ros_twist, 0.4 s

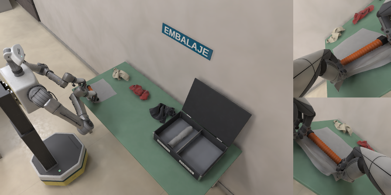R 493 -108 44, 0 0 -100, 100 2 0, 0, tips 16 38 135, 27 51 135, 9 55 137, -11 52 132. L 510 85 42, 0 0 -100, -100 4 0, 0, tips 17 -43 135, 23 -56 136, 8 -55 137, -12 -51 131. Base. Camera -89 -1423 1603, 47 47 -75, 73 -69 2

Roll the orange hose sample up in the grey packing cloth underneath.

right_twist: {linear: {x: 0.039, y: -0.006, z: 0.041}, angular: {x: 0.01, y: 0.00, z: -0.11}}
right_gripper: {position: 0.000}
right_thumb: {thumb_x: 0.000, thumb_y: 0.002, thumb_z: -0.002}
right_index: {index_x: 0.000, index_y: 0.000, index_z: 0.000}
right_middle: {middle_x: 0.000, middle_y: 0.000, middle_z: 0.000}
right_ring: {ring_x: 0.000, ring_y: 0.000, ring_z: 0.000}
left_twist: {linear: {x: 0.043, y: -0.001, z: 0.045}, angular: {x: 0.00, y: 0.00, z: 0.00}}
left_gripper: {position: 0.000}
left_thumb: {thumb_x: 0.000, thumb_y: 0.000, thumb_z: 0.000}
left_index: {index_x: 0.000, index_y: 0.000, index_z: 0.000}
left_middle: {middle_x: 0.000, middle_y: 0.000, middle_z: 0.000}
left_ring: {ring_x: 0.000, ring_y: 0.000, ring_z: 0.000}
cmd_vel: {linear: {x: 0.000, y: 0.000}, angular: {z: 0.000}}
